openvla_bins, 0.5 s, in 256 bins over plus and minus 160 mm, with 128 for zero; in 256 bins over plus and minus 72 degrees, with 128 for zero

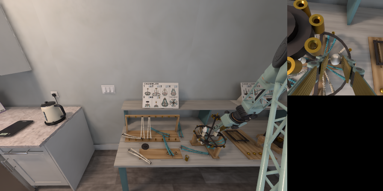R 717 323 918, 5 62 78, 100 2 -8, 42. Base. Camera 881, 0 -91 -42

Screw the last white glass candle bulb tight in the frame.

130 127 129 128 91 110 61 128 128 128
